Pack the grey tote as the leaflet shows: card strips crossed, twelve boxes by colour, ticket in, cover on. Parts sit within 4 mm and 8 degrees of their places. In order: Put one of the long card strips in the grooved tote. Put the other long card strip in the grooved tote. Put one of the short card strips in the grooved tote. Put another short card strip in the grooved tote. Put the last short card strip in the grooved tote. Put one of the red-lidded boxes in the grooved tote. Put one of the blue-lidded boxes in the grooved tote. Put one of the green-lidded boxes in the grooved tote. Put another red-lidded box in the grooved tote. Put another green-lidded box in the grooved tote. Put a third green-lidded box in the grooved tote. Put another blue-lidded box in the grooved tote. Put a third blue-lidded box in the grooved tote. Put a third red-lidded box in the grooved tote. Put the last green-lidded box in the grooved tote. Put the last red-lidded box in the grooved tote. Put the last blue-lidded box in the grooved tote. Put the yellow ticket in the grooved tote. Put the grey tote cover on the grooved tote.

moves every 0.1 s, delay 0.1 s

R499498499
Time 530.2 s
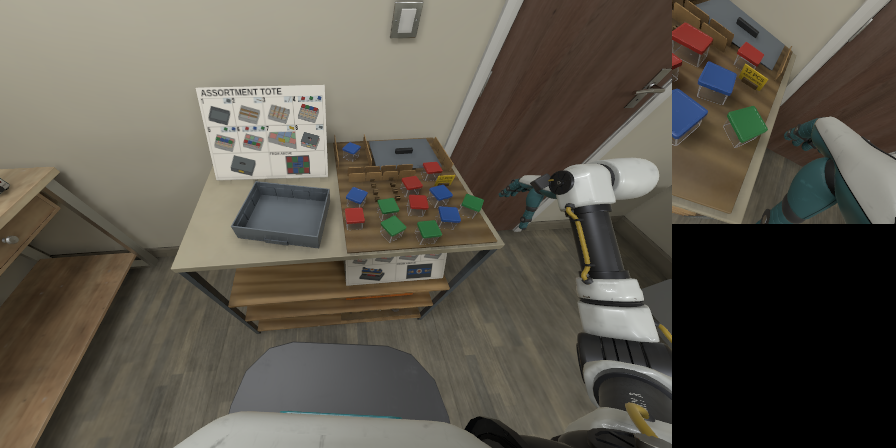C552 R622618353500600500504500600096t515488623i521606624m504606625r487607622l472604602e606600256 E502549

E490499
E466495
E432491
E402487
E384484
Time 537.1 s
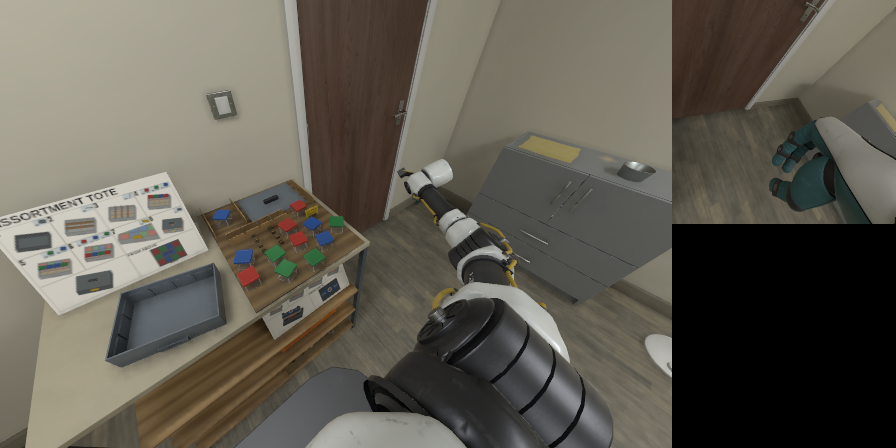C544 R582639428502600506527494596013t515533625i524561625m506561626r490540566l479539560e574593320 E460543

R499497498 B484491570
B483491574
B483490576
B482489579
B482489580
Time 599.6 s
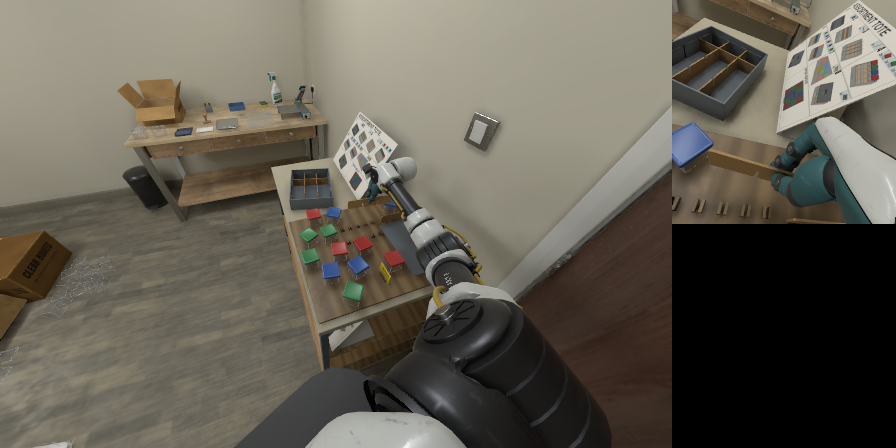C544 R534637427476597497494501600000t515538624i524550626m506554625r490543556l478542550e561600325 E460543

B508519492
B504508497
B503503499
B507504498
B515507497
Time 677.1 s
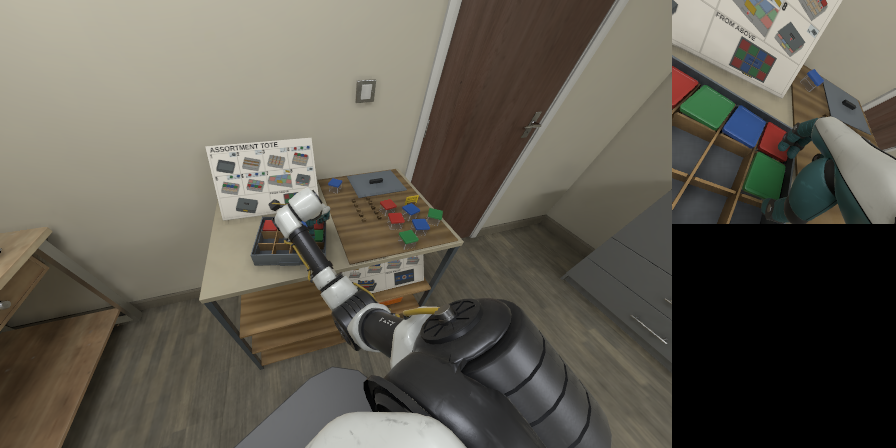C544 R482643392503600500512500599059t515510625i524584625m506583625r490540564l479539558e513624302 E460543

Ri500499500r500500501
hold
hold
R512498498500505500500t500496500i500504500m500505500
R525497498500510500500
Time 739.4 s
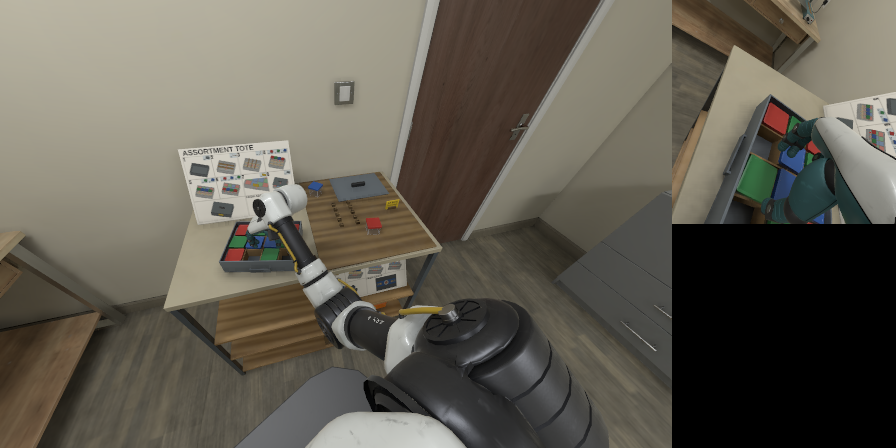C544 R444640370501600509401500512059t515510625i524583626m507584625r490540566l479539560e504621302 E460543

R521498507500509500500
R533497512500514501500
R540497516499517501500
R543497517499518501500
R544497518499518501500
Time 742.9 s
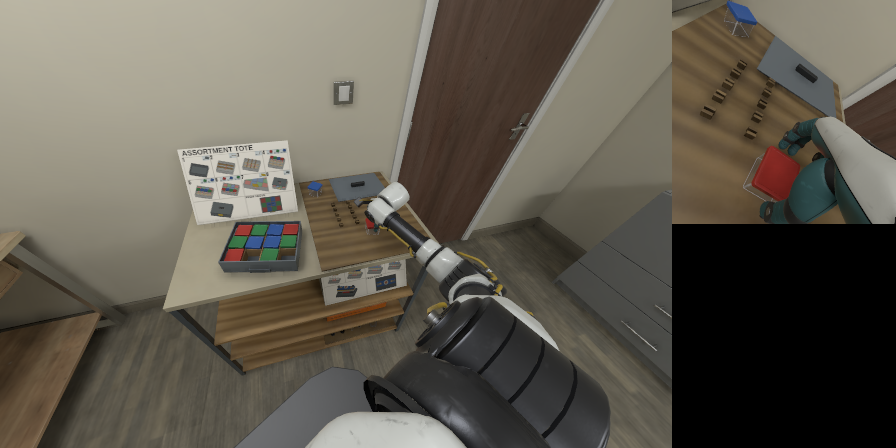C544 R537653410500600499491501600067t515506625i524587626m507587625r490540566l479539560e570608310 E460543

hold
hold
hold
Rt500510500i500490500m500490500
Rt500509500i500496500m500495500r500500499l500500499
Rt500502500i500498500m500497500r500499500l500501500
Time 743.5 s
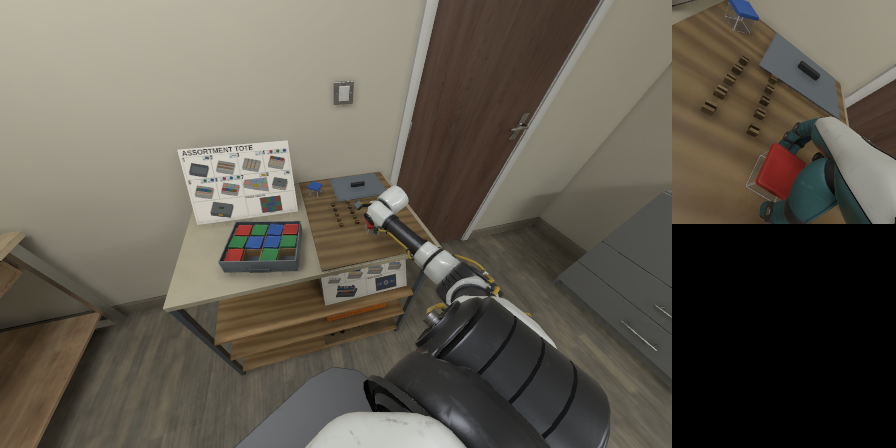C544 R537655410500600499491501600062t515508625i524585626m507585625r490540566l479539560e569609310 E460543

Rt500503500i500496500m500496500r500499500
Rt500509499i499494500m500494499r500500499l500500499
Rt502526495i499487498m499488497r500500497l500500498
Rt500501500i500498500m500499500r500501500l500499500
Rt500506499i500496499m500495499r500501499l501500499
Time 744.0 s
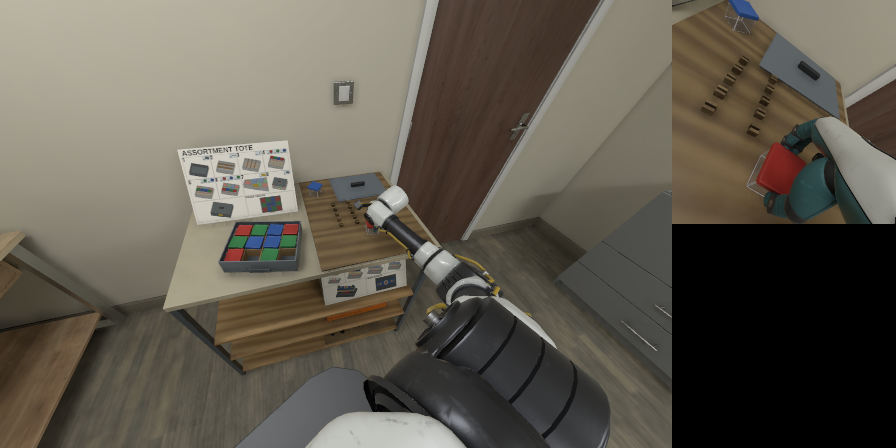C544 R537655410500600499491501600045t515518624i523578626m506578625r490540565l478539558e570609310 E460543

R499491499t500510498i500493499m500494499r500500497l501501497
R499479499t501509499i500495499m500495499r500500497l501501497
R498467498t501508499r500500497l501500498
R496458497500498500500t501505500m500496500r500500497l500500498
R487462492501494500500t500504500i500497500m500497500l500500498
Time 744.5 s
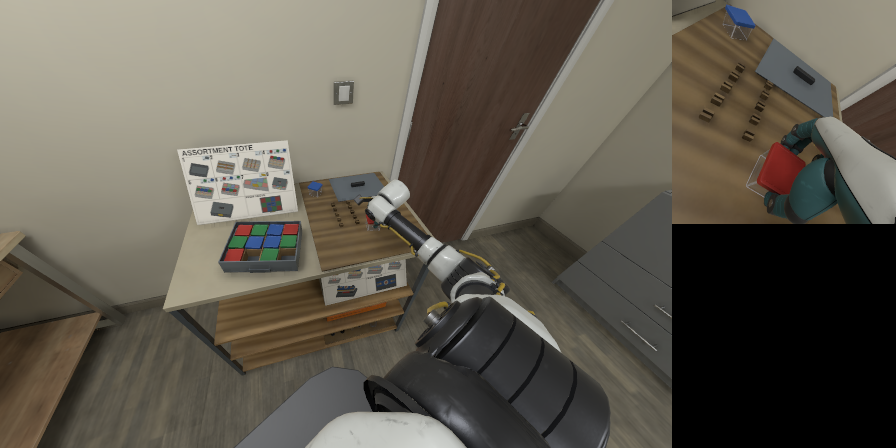C544 R537648409500600500491500600046t515517624i524577625m507577625r490540561l479540556e573605311 E460543

R474475486501487500500t500503500r500501498l500501499
R464489481500482500500i500498500m500498499r500501500
R461496480500481500500t500503500i500499500m500499500r500501502l500500501
R460499480500481499500t500502500l500499502
R460499480501481499500r500500502l500499502
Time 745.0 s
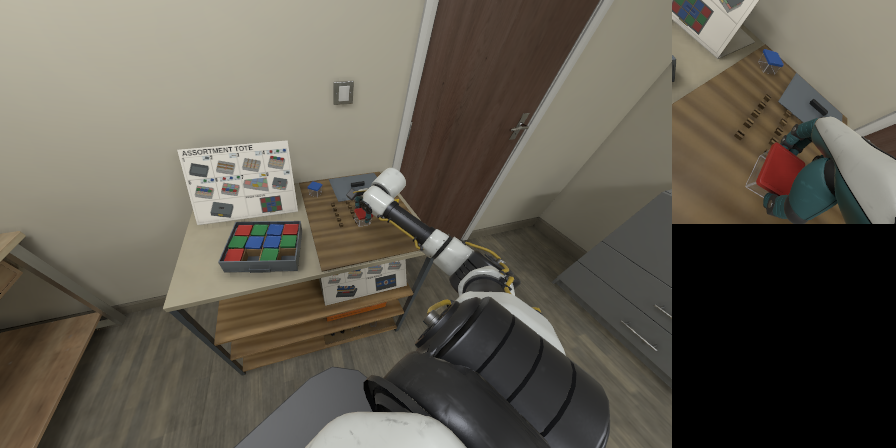C544 R524637403501600501468499595047t515515625i524577625m507577625r490541560l479540554e575603312 E460543

R460498480501480500500t500503500r500500502
R461498480501481500500
R461498480500481500500l501500501
R461499480500481500500
R461498479501480500500
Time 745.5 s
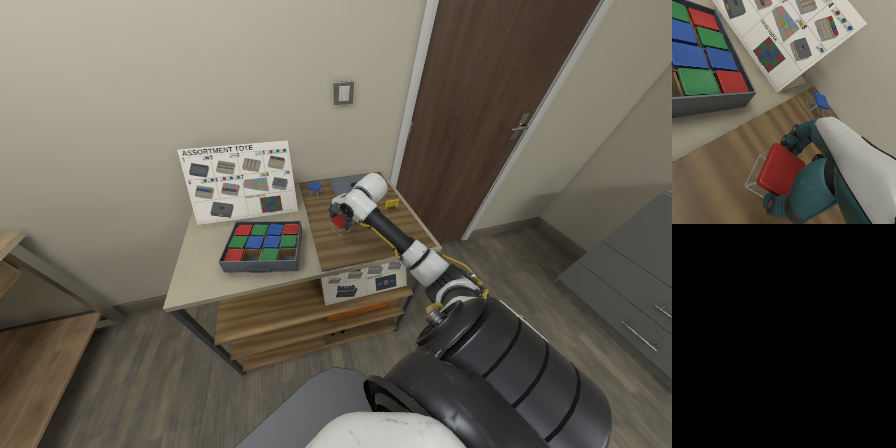C544 R503637393501600503437499578047t515515625i524577625m507577626r490541563l479539556e563612311 E460543

R461498479501481500500
R461498480500481499500
R461499480500481499500
R461499480501481500500
R461499479501481500500t501503499
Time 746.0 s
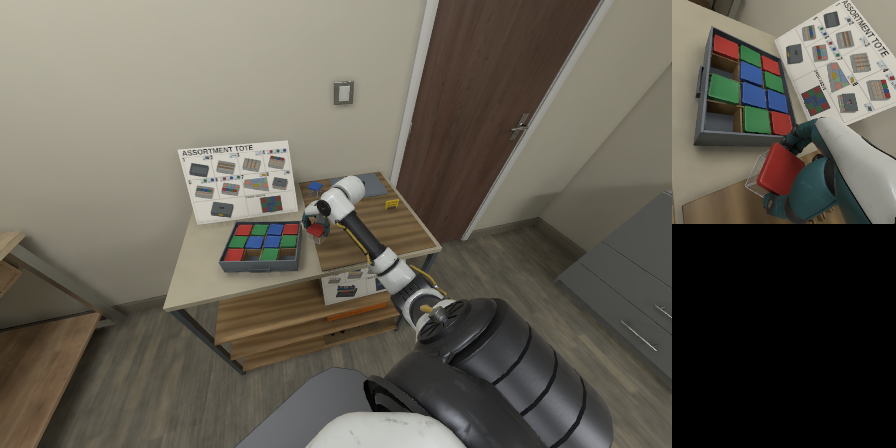C544 R483637382501600504414499550047t515515625i524577625m507577626r490541563l479540557e544621309 E460543

R461498479501481500500
R462497480501481500500
R466498482500483499500t500505500i499498500m499497499
R473498486500486499500t500506500i499497500r500500499l500500499
R482498490500491500500r500500498l500501498
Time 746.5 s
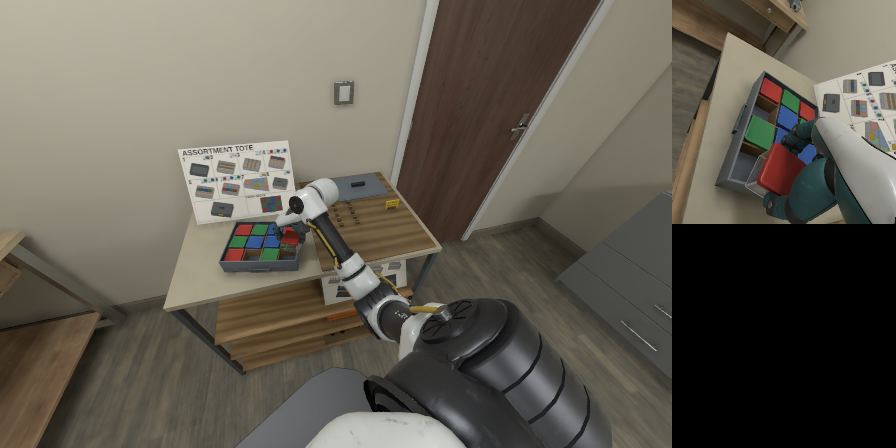C544 R463637372500600506402499518047t516516624i524578625m507577625r490541563l479540557e523623307 E460543

hold
Rt500504500
Rt500503500i500498500m500498500
Rt500503500l500500501
R500502499499499500500t500502500i500499500m500499500r500500501l500499501
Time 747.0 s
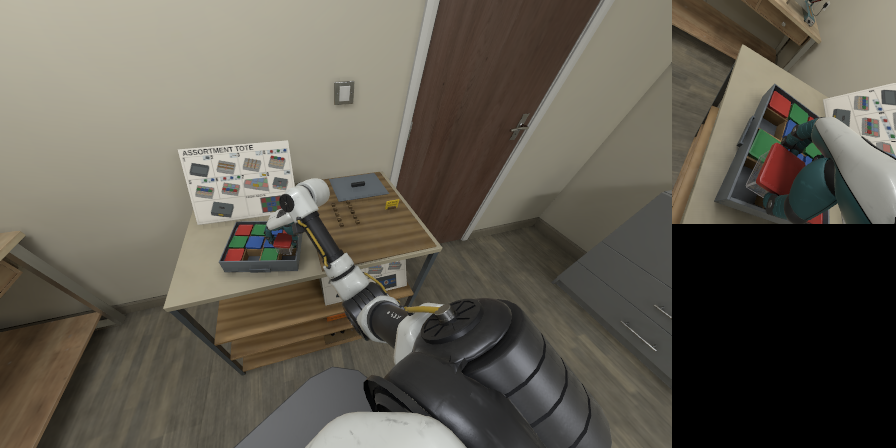C544 R459637370500600506401499510047t515515625i523577626m506577625r490541561l479540555e519623306 E460543

R500509500497498501500l500499502
R500514501497499502500t499502500r500499502
R500518500
R500517498
R500513497501499500500t500503500
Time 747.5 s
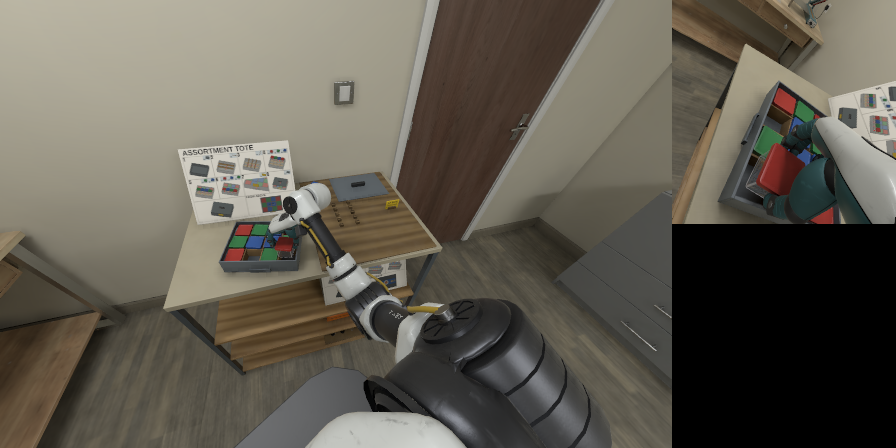C544 R459643371498600502400498509048t515515625i523577626m506577625r491540563l478539557e520623306 E460543

R500508497503499499500
R501503497505500499500
R501500497504501499500
R501499498502500499500
hold
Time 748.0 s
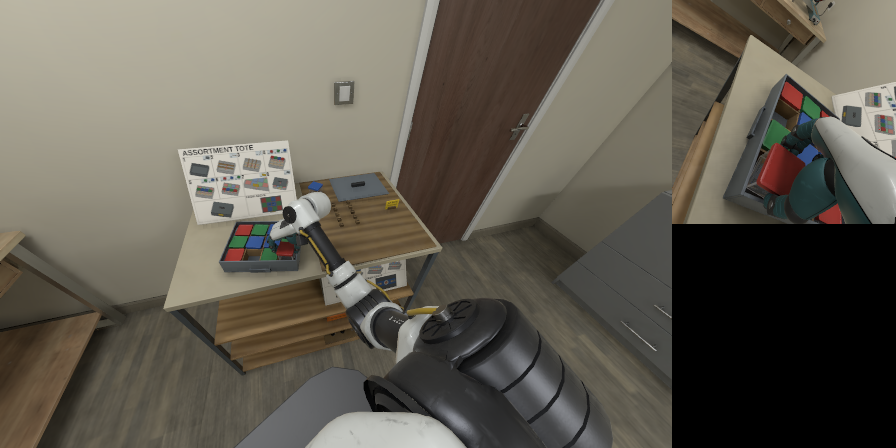C544 R459648370499600507400499509047t514515625i523577626m506577625r491540563l478539557e521625303 E460543

hold
Rt501502500l501500501
Rt500501500i500499500m500499500
Rt499500500i500499500m500499500l500500499
Rt500498500i500502500m500502500l499500499
Rt500496500i500505500m500505500
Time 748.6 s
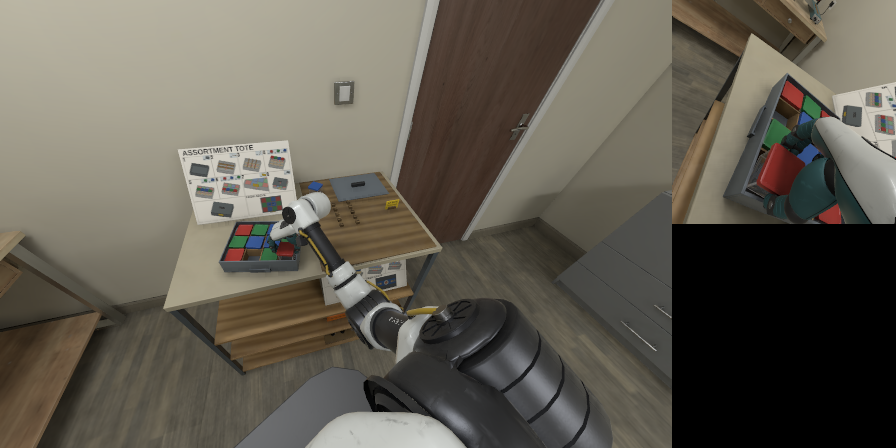C544 R459648370500600507400499508048t514515625i523578626m506578626r491540563l479539557e521625303 E460543

Rt501495500i500506500m500506500r500500501l500500501
Rr500500502l501500502
Rt501499500i500501500
Rr500500502
R500495498l500500501
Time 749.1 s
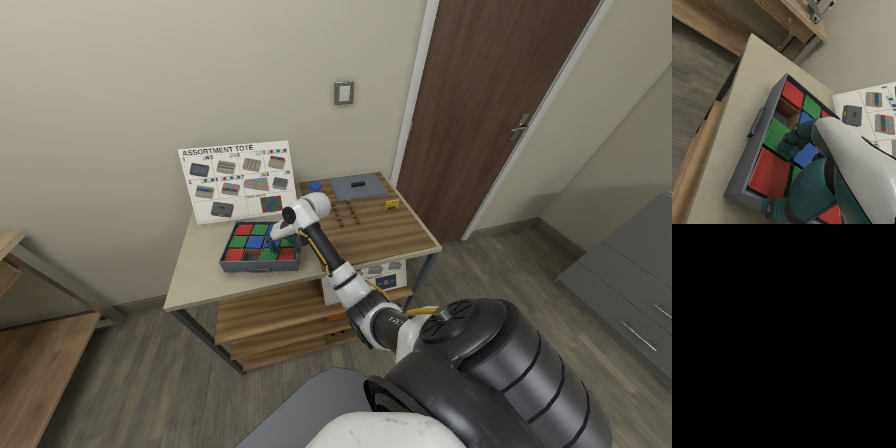C544 R459648370500600507400499508059t515510625i524583626m506584626r491540565l479539558e521625303 E460543

R500488498
R500482499
R499480499
R500484499
R500491499
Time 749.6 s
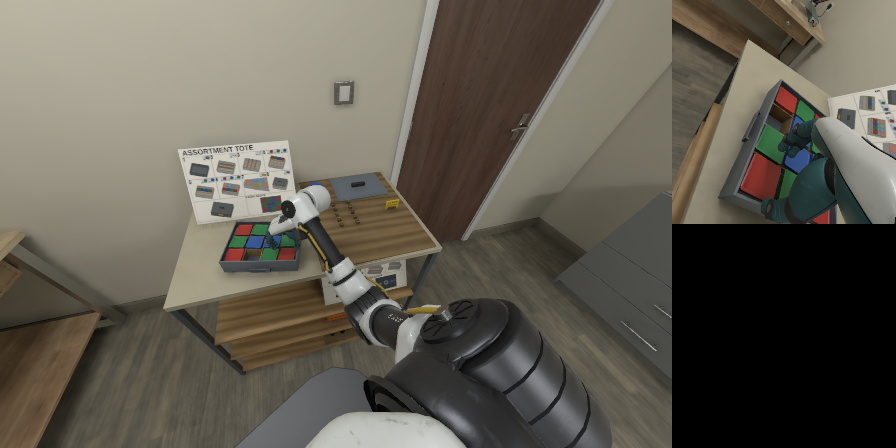C544 R459641370500600507400499508059t515510625i523583626m506584626r491540566l479539559e520624304 E460543

hold
hold
R504497509500503500500t500496500i500505500m500504500
R510497520499506500500
R516496532499509500500
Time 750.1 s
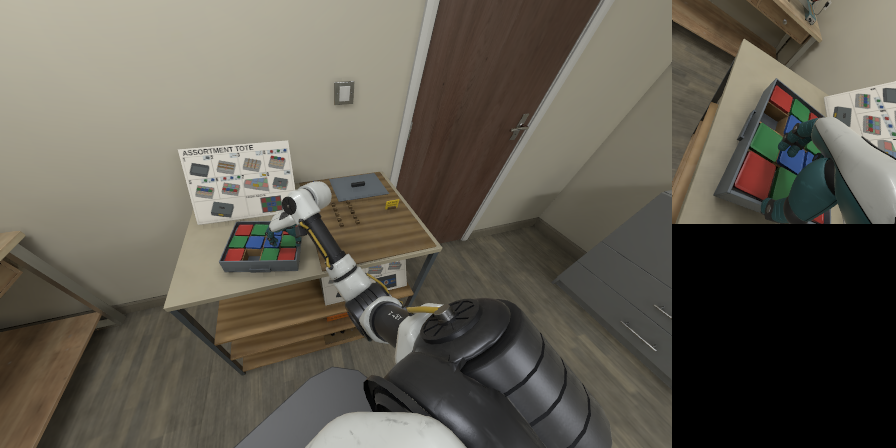C544 R460640373500600507401499511063t515508625i524586626m506586626r491540566l479539559e520623306 E460543

R519496541499511501500
R521495545498512501500
R522495545498512500500
R522494545499512500500
R521495544499512500500
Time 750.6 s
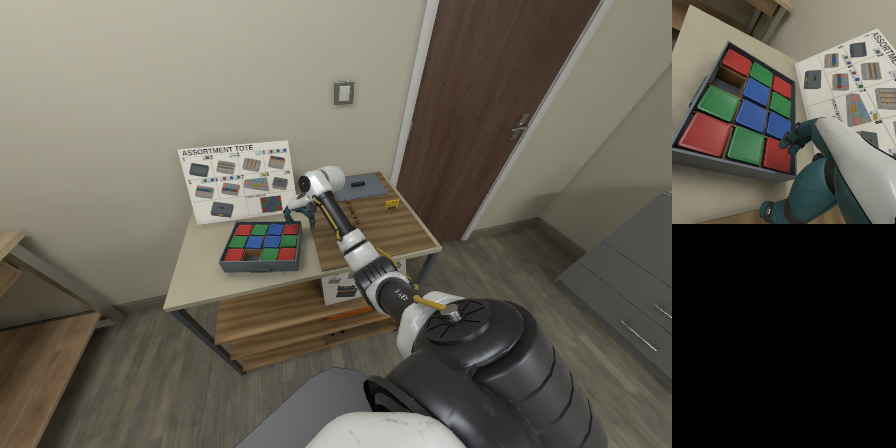C544 R471639395501600503405500531067t515506625i524588626m506588626r491540566l479539559e525614318 E460543

R520495542499512500500
R519495540499511500500
R516496532500509500500
R512496523500506500500
R506497511500503500500
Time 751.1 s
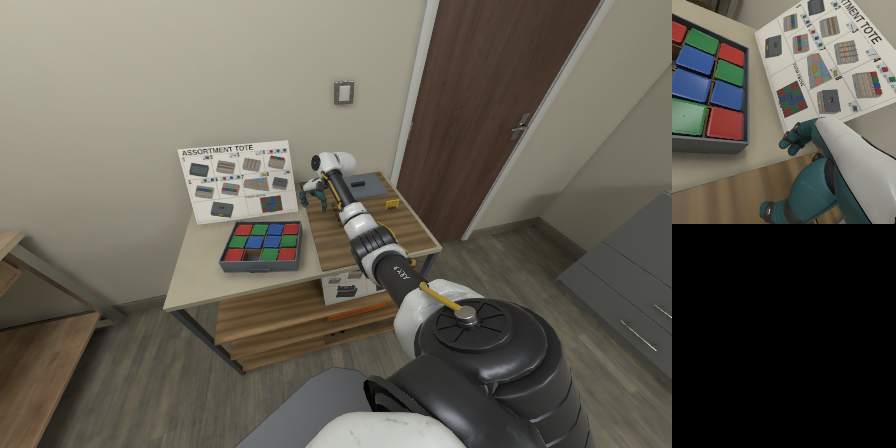C544 R481637416500600500412500548067t515506625i524588626m506588626r491540566l479539559e522600329 E460543

R501497503
hold
hold
hold
R500498498
B502497501
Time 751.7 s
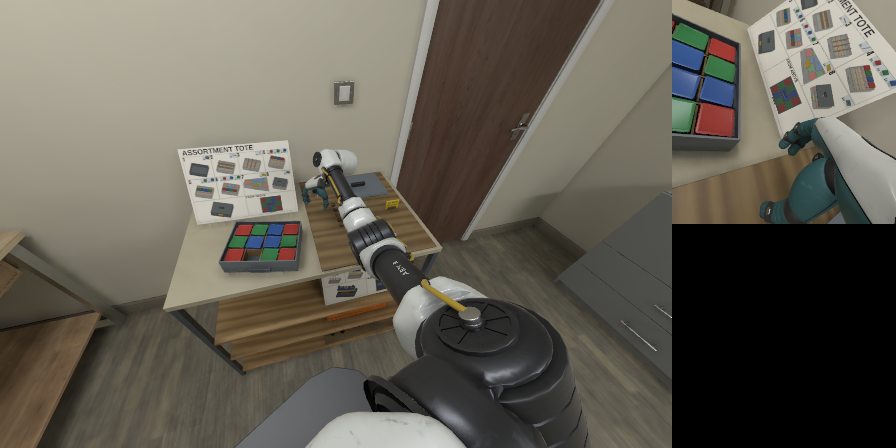C544 R482637418500600500413500550067t515506625i524588626m506588626r491540566l479539559e521596331 E460543

B508490503
B516480506
B523469509
B530461511
B535454513
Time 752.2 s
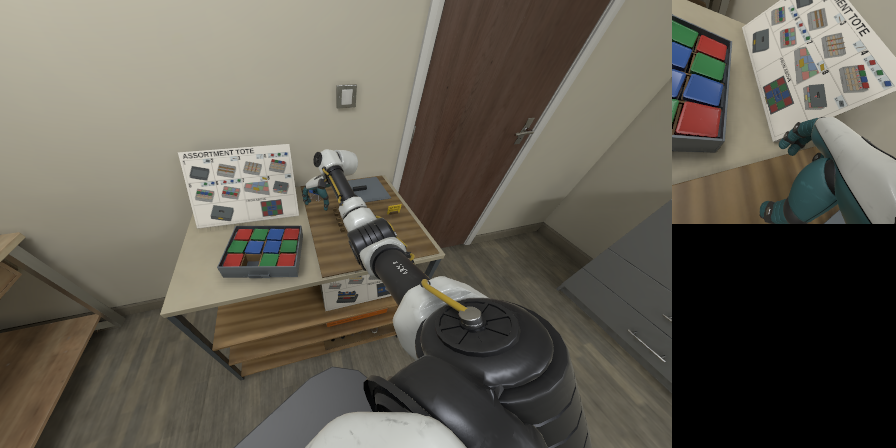C544 R482636420500600500413500550067t515506625i524588626m506588626r491540566l479539559e521596334 E460543

B537451514
B537452514
B536454514
B532459512
B527465510
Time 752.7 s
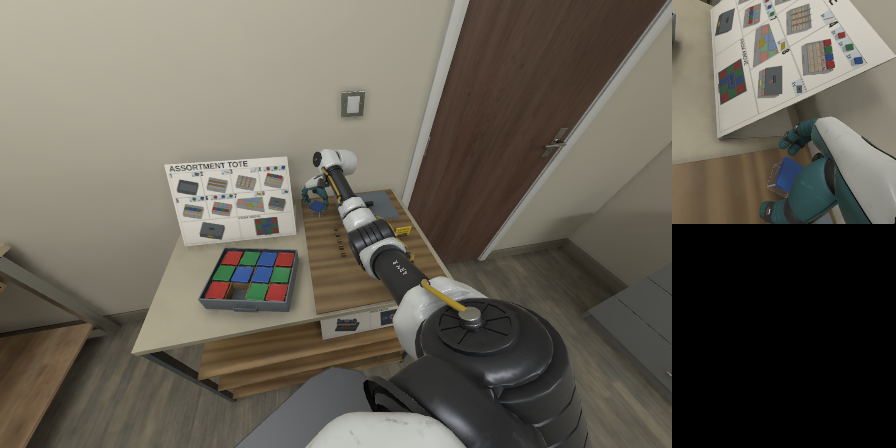C544 R481637418500600500413500550067t515506625i524588626m506588626r491540566l479539559e520596330 E460543

B519474507
B511485505
hold
hold
hold
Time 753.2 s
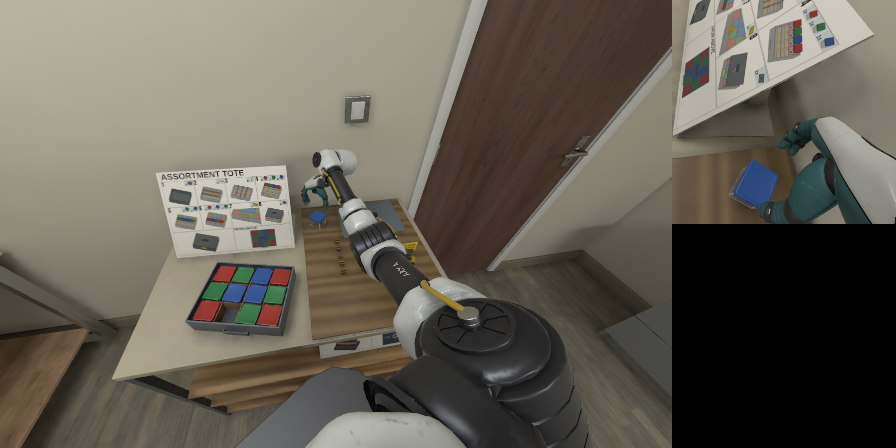C544 R481637417500600499413500550067t515506625i524588626m506588626r491540566l479539559e521597328 E460543

hold
hold
hold
hold
hold
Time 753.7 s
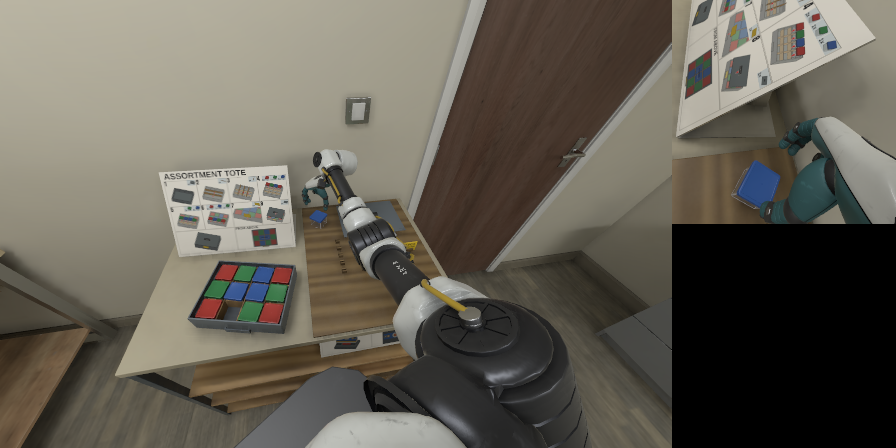C544 R482637418500600499413500550067t515506625i524588626m506588626r491540566l479539559e521596331 E460543

hold
hold
R502506499
R503515500
R503521499500501500500
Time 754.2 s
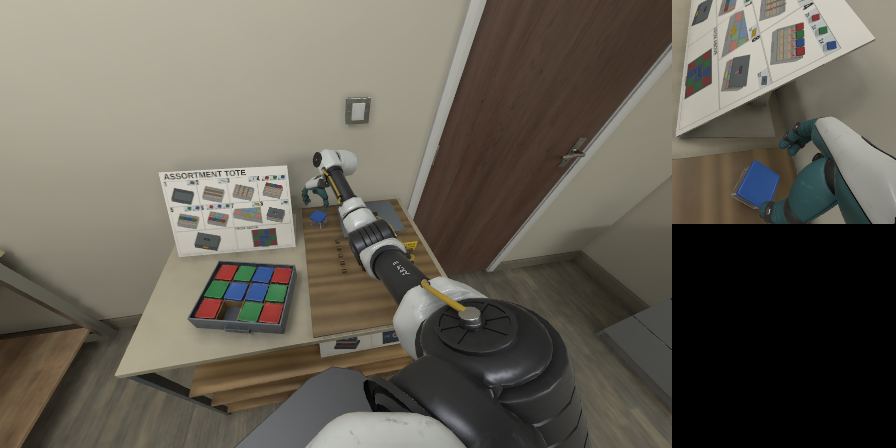C544 R482638418500600500413500550067t515506625i524588626m506588626r491540566l479539559e521596331 E460543

R502522499
R502522498
R501520498
R500516498
R500511498
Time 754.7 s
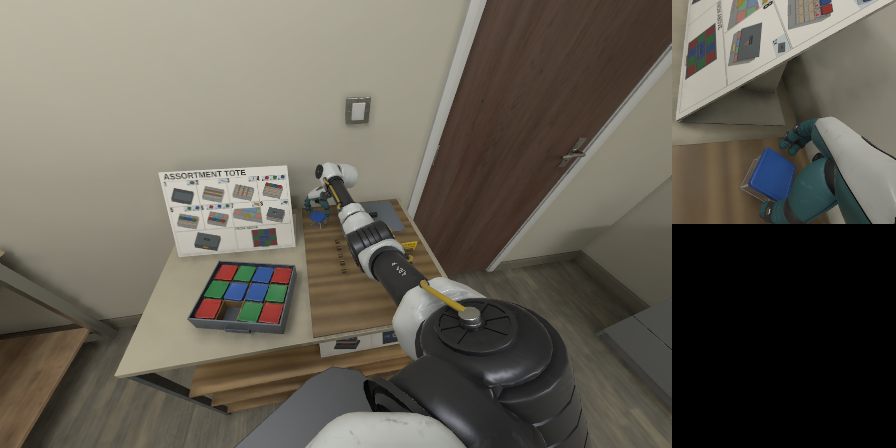C544 R483651419500600499414501550067t515506625i524588626m506588626r491540566l479539559e520597331 E460543

R500505498
hold
hold
hold
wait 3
R499497497
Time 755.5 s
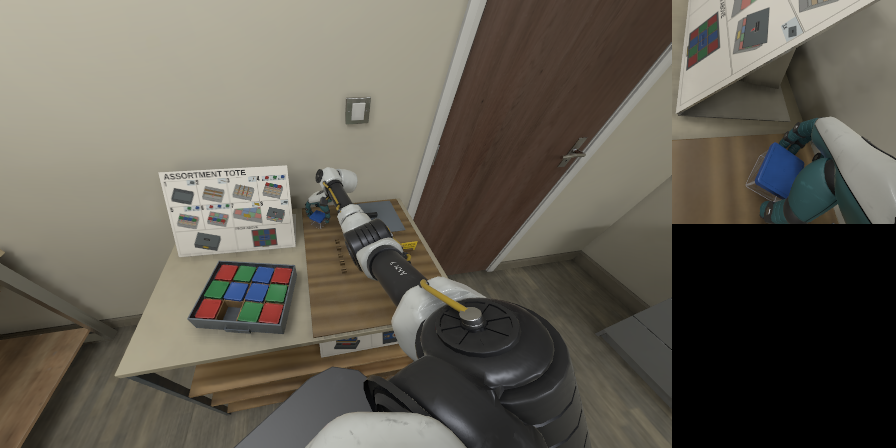C544 R483654419500600500414500550067t515506625i524588626m506588626r491540566l479539559e519596331 E460543

hold
hold
hold
Rt500510500i500490500m500490500
hold
Rt500503500i500492500m500495500
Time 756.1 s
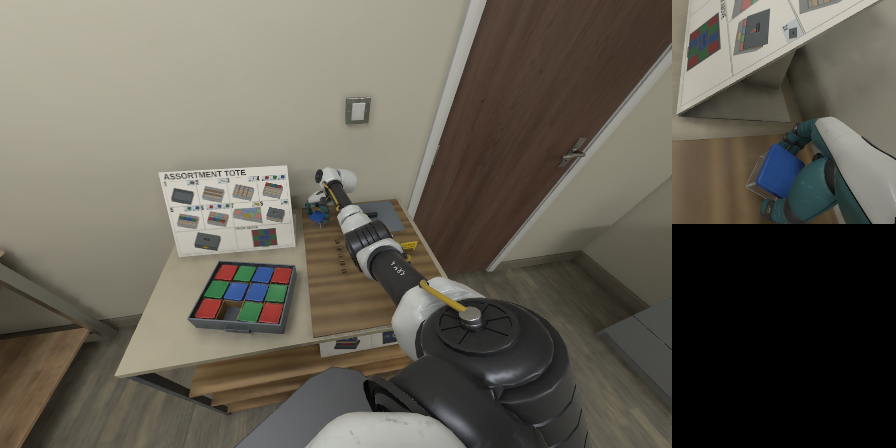C544 R483654419500600500414500550056t515511625i524582626m506582626r491540566l479539559e519596331 E460543

Rt500502500m500497500
Rt501511498i500495499m500494498r500500499l500500499
Rt502525495i499488498m500488497r500500497l500500497
Rt502531492i499484497m500485496l501500497
Rt501522495i499489498m500489497r500500497
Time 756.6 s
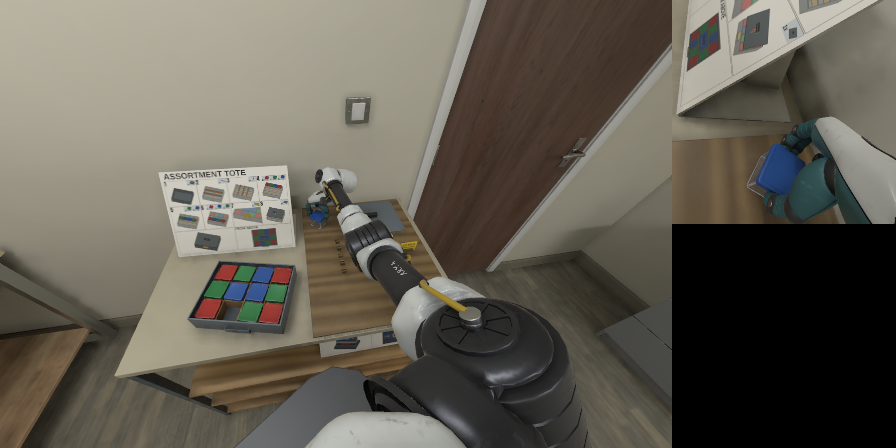C544 R483654419500600500414500550045t516517624i524577625m506577625r491540564l479539557e519596331 E460543

R500492498t500517497m500490498r499500497l501501498
R500482498t500511499i499492499m500492499l500500498
R501471498t500508499i500494499m500494499r500500497l500500498
R501464497t501506500i500496500m499495500l500500498
R500466495500501500500t501505500i500497500m499497500r500501498l500501498
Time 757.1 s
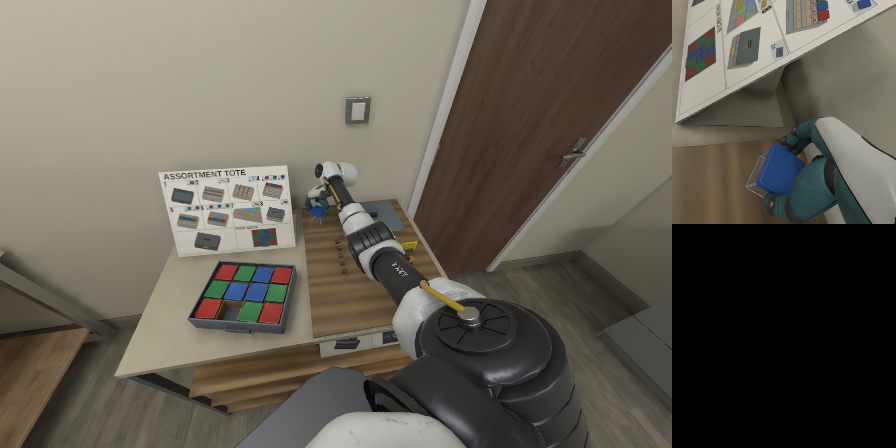C544 R483646419500600500414500550046t515516624i524576625m507576625r490540560l479540554e520597330 E460543

R499473491501502500500t501504500l500501499
R499484490t500504500i499498500m500498499r500502500l500500501
R500492493500501500500t500503500r500501502l500500502
Ri500499500m500499500r500500503l501499503
Rm500499500
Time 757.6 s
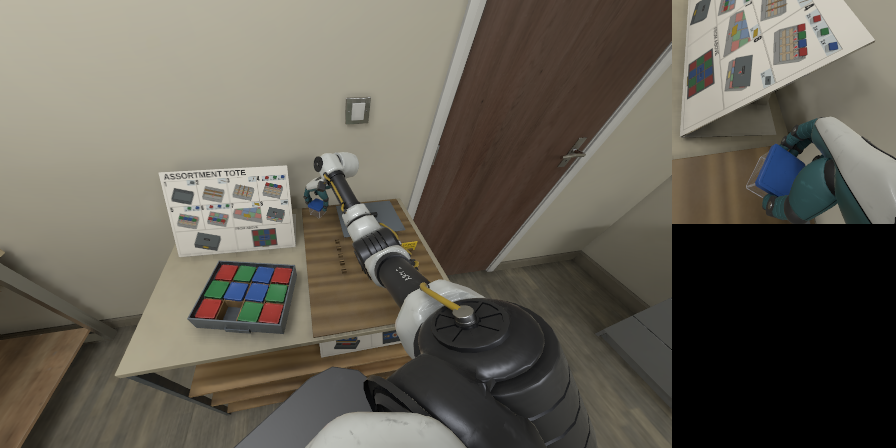C544 R483637416500600501415500552048t515514625i523577626m506576625r490542560l478540554e524601329 E460543

Rt500506499i500498499m500498499
B497502501
Ri500497500r500500499l500501499 B489507503
Rt500507499i500496500m500496499 B477514506
Rt500508500i500495500r500501498l500501498 B466521510
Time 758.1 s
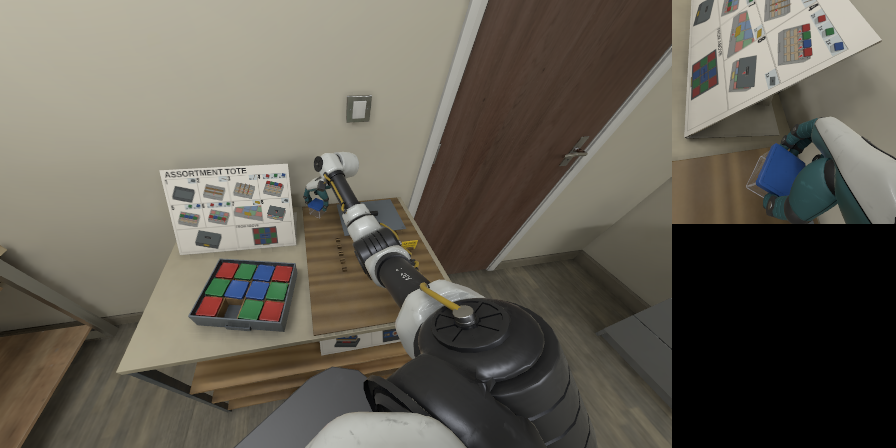C545 R483638415500600500415500552047t515515624i524577625m506577625r490541561l479540555e524601327 E460543

Rr500501497 B457526512
Rt500507500i499496500m500496500l500501498 B451530513
Rt500506499i499497500m500497500l500500499 B449531514
Rt500504500i500498500m500498500r499500501 B449531515
Rl500499502 B454528514
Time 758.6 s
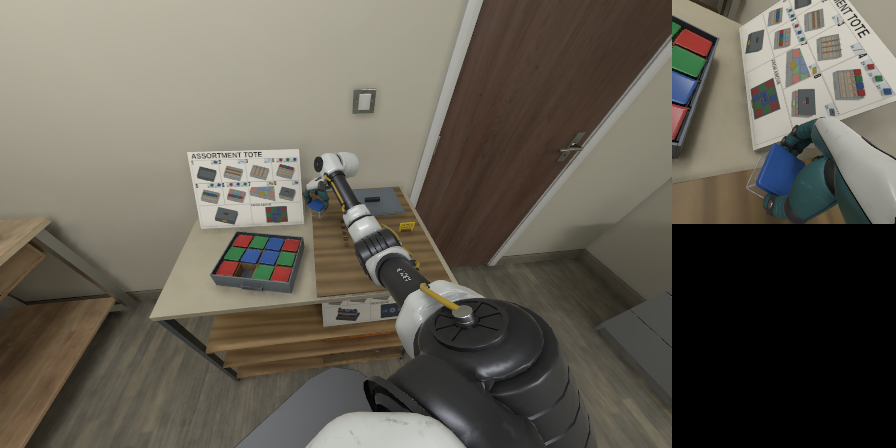C544 R483637416500600501415500552047t515515625i523577626m506576625r490542558l479541553e525601332 E460543

Rt501503500i500498500r500499503 B460525512
Ri500499500m500499500l501499503 B469519508
Rt500503500r500499503 B479513505
Rl500500502
hold
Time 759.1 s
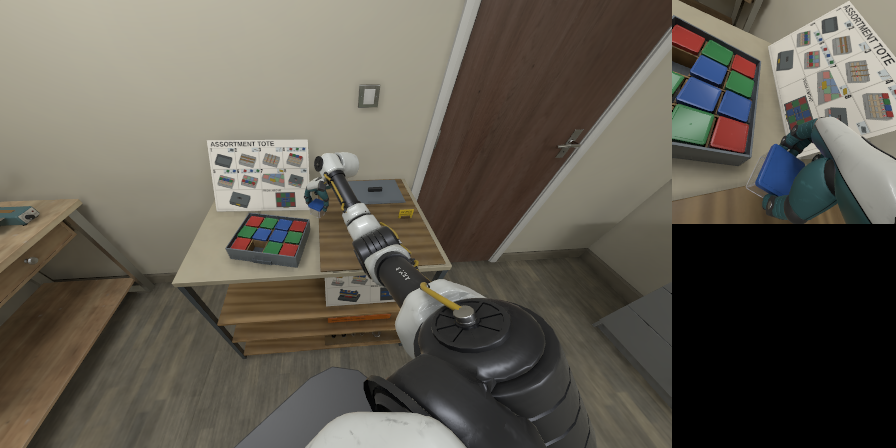C544 R483636417500600501415499552048t515514625i524577626m506577626r490541562l479539556e523600332 E460543

Rr500500501l500500501
hold
hold
hold
Rt501503499
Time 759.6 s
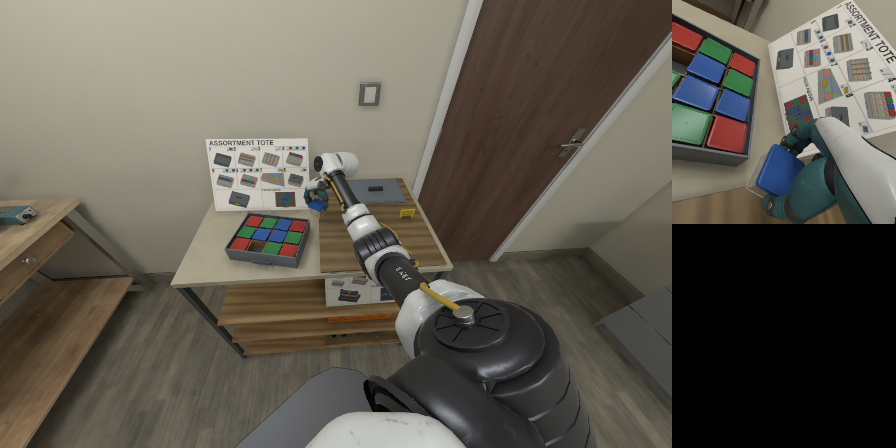C544 R483637416500600500415500552048t515514625i524577626m506577626r490541564l478539557e524601328 E460543

hold
hold
Rt500504500
Ri499498499r500500499
R497497493m500498499l500500499
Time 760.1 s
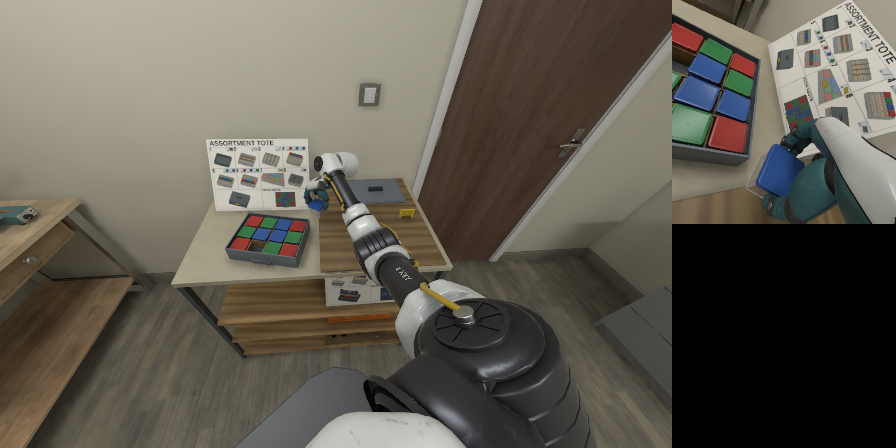C544 R483637416500600500415500552048t516514624i524577626m506577626r490541564l479539557e524601329 E460543

R492498483501501500500
R482498474t500506499i500497500m500497499r500500499
R471498467502499500500t500509499i500496500m500496499r500501498l501501498
R463498466502497499500t500509499i500495500r500500497
R459499467501495499500t500508500i500496500r500500497l501501498
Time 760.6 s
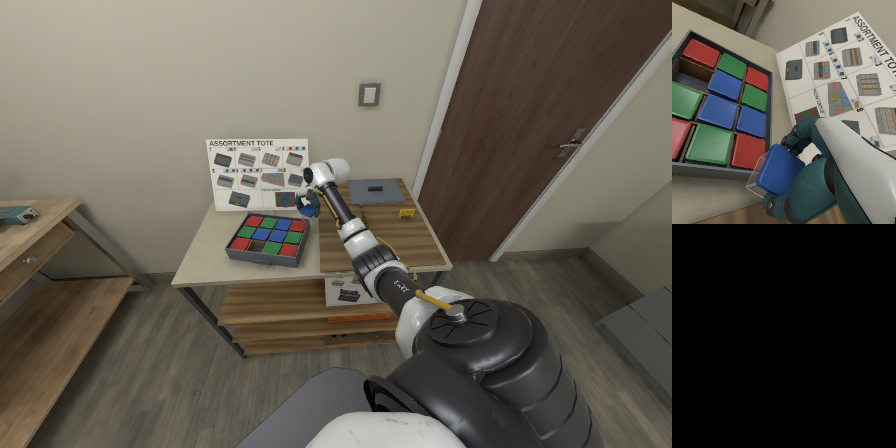C544 R474637405500600503415499552047t515515624i524577625m506576625r490541561l479540556e523609323 E460543

R457498469500494500500t500506500m500497500r500501497l500500498
R456498471501493500500t500505500i500497500r500501499
R456498472501492499500t500504500i500498500m500498500
R455498473501492499500t500503500r500500502l500500501
R455498474500491500500r500499503l500500502
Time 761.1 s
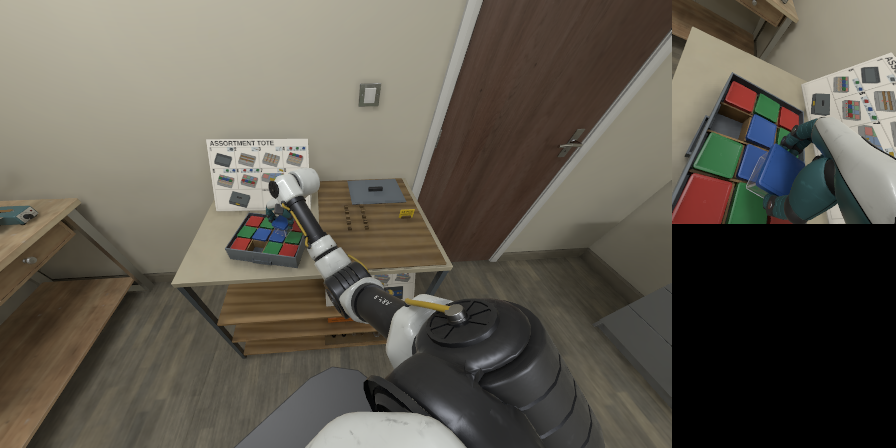C544 R451637390501600504409499541048t515514625i524577626m506576626r490542559l478540553e508614314 E460543

R456498474500491500500t500503500i500499500m500499500l501499503
R461498477501492500500r500499502
R469498482501494500500t500502500r500500502l500500502
R481498489501496500500
R492498495l500500501
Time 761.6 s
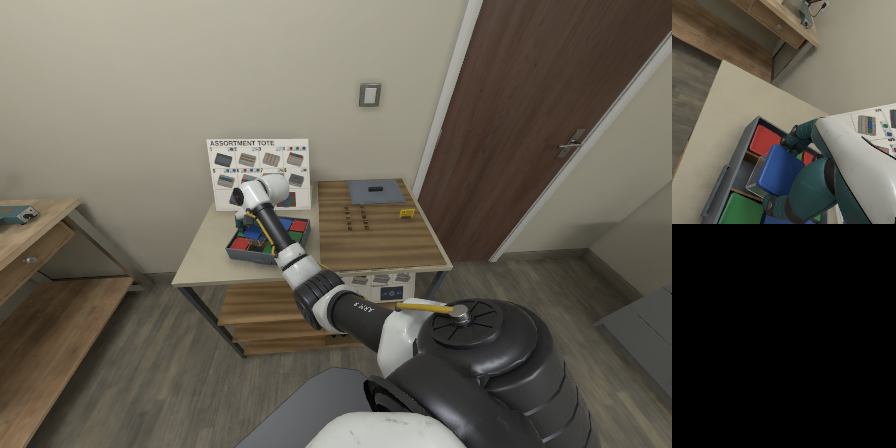C544 R431637380501600505404499529048t515514625i524577626m506577626r490541563l479540557e493612307 E460543

R498498498500500500500r500500501
hold
R500498499
R500502499499500500500t501503499
R499508500496501501500
